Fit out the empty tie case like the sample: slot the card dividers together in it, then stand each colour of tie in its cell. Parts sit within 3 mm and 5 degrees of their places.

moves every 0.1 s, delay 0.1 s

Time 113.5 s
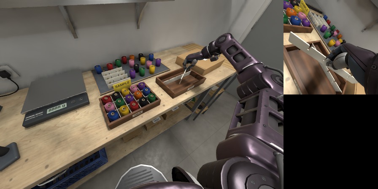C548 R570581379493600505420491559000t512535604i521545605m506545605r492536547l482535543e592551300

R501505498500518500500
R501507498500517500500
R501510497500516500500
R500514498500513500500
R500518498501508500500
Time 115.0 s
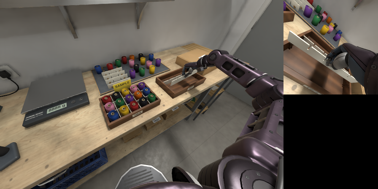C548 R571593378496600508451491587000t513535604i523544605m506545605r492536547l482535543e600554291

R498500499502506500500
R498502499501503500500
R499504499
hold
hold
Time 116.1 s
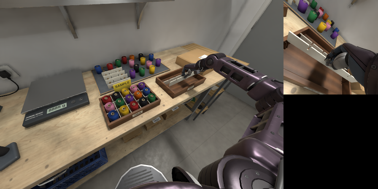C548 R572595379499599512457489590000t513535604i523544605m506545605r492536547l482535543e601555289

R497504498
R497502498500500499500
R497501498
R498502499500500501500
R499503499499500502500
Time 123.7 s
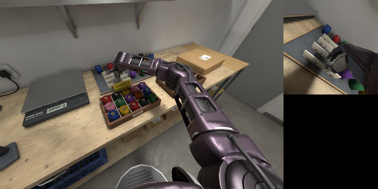C548 R461596378496600508451491587016t513525604i520553605m505554605r492534555l482533550e535555323

R501515501
R501515500
R500514499e501505499
R500512499e499503500
R499506499
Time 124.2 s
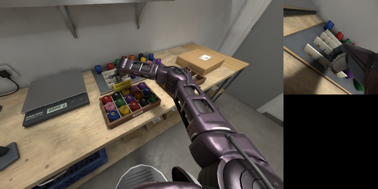C548 R462605379496600508450491586016t513525604i520553605m505554605r492534555l482533550e535559322

R499502498
hold
hold
Rt500505500i500495500m500495500
hold
Rt500505500i500495500m500494500
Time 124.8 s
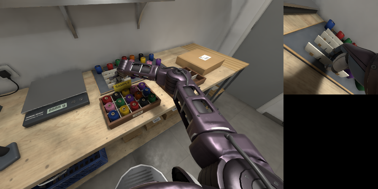C548 R462606379496600508450491586011t513527604i520551605m505551606r492534555l482533550e535559322

Rt500504500i500495500m500494500
Rt499504500i500495500m500494500
Rt499504500i499494500m500495500
Rt500501500i499498500m500498499
Rt502513495i498494497m499493496r500500499l500500499
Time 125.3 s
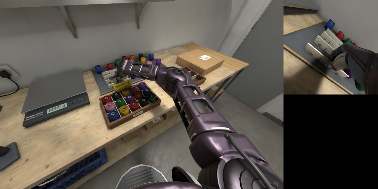C548 R462606379496600508450491586000t513532605i520545606m505545607r492534555l482533550e535559322

R499498499t503525487i497488493m499488492r500500497l500500498
R499489499t505532481i496486492m499485490l501500498
R500476499r500500498l501500498
R500465499i494485492m500484490r500500498l501500498
R503460500500501500500t504531483r500500498l500500498
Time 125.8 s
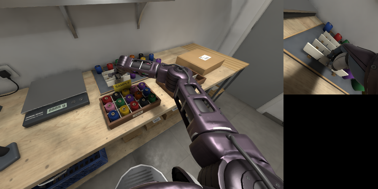C548 R462600379496600508450491586000t513534604i523543605m505544605r492534552l483533547e535557322

R515463505500505500500r500500498l500500498
R530472511500511500500
R542485516500515500500t504530483i495484492r499500498l500500498e522488499
R548495518500518500500
R550499518500519500500
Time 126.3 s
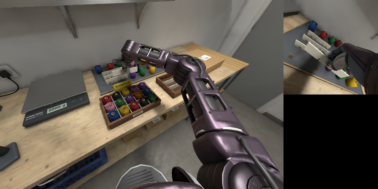C548 R476585385497600508466491594000t513534604i520544605m505544605r492534549l482533545e542548322

R550500517500518499500i496482491r500501499l500501499
R550499516500518499500
R551499515500519500500
R551500514500519500500e517497497
R552500513500519499500m499484491r500501499l500501499
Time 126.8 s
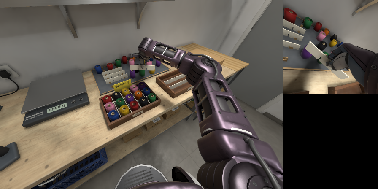C548 R504585394499600508501492600000t513534604i520544606m505543605r492535548l482534543e554549321

R551499511500519499500
R551499509500519500500
R552499507501519500500e515494495
R552499505501518499500e514491495
R553498503500519499500e512492495
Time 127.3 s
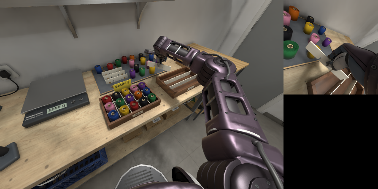C548 R533585400503600508536491593000t513534604i520544606m504543606r492536547l482535543e562547318

R552498500500519500500e513493494
R551499498500518500500e512494495
R553499496500519499500e511493494
R553499494500519499500e510493494
R553499493500519500500e509495495
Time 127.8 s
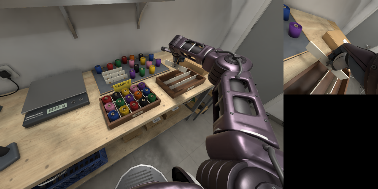C548 R562586399506600506566492575000t513534604i520544606m504543606r492536547l482535543e569543315

R552500494500518500500e506501497
R548503494500517499500e502505500
R536509495500513499500e500507501
R521513497500508499500t503530483m499484490r500501500
R509512498
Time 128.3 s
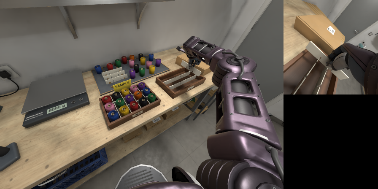C548 R587589397507600504585492553000t513534604i520544606m504543606r492536547l482535543e571544314

R502509498500501500500
R499505498
R499503499
R499503499
hold
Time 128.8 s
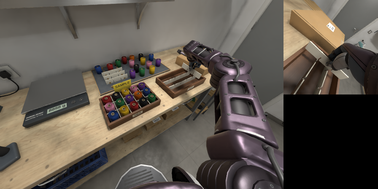C548 R588593397507600504586492551000t513534604i520544605m505543606r492536547l482535543e571547314

R499500498
hold
hold
hold
R499500499500498497500
R499502499499497495500
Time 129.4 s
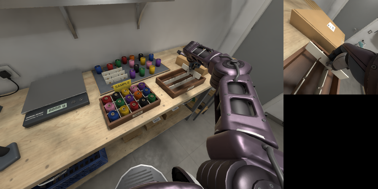C548 R588594397507600504586492551000t513534604i520544605m505543606r492536547l482535543e571547314

R500502499498496494500
R500502499498496494500
R499504499
R499505499500499498500
R499504499
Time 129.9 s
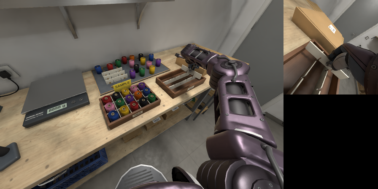C548 R589596397516599502581486556000t513534604i520544605m505543606r492536547l482535543e571548315

R499503500500500500500t502529484
R499502500501500501500
R499503498502500501500
R499504497502500501500
R500504498503500502500
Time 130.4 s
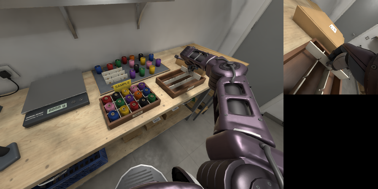C548 R589598397516599503581485556000t513534604i520544605m505543606r492536547l482535543e571549315

R500503498
R500502498
R499500499501500500500
R499499499
hold
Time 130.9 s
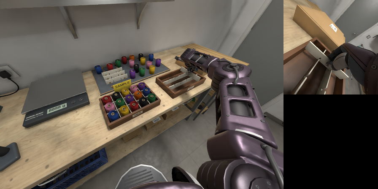C548 R589600397514599506582485556000t513534604i520544605m505543606r492536547l482535543e573550313

hold
hold
R499505498500501500500
R499511498
R500513499499501501500
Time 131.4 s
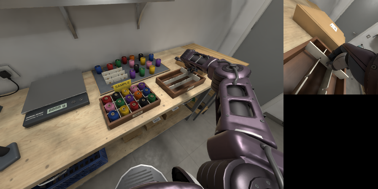C548 R589602397514599506582485555000t513534604i520544605m505543606r492536547l482535543e573550314

R500511499
R499507499
R499503499
R499501498
hold
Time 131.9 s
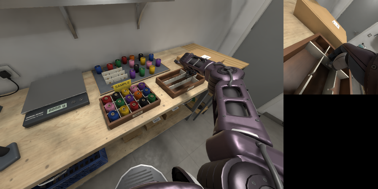C548 R589606397513599505583486555000t513534604i520544605m505543606r492536547l482535543e572553314

hold
Rt501523489i497487494m499488492
Rt500508497i499496498m499496498
R500498499t500499500i499501500m501501500
R499496499t500497500i498503500m501503500
R499490499t500496500i499505500m501505500
